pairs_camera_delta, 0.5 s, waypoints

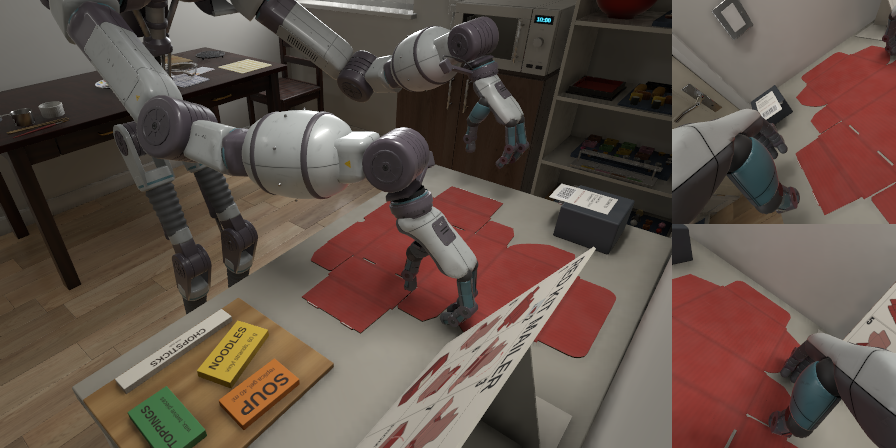R 162 122 780, -12 76 64, 74 50 -46, 61, tips 21 17 153, 30 99 155, 6 99 154. L 353 -167 1071, -8 78 62, -73 -46 50, 61, tips 21 -17 153, 30 -99 155, 6 -99 154. Base. Camera 565, -2 -84 -54

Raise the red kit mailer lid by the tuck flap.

R: position x=+0 y=+2 z=+0 rotation rx=-0.5 ry=+0.3 rz=-0.3 grip=-1 thumb thumb_x=+0 thumb_y=+0 thumb_z=+0 index index_x=+0 index_y=+1 index_z=+0 middle middle_x=+0 middle_y=-1 middle_z=+0 | L: position x=-3 y=+68 z=-107 rotation rx=+1.5 ry=-0.7 rz=+1.0 grip=+1 thumb thumb_x=+0 thumb_y=+0 thumb_z=+0 index index_x=+0 index_y=-1 index_z=+0 middle middle_x=+0 middle_y=+1 middle_z=+0 | base forward=+0 left=+0 turn_left=+0.0
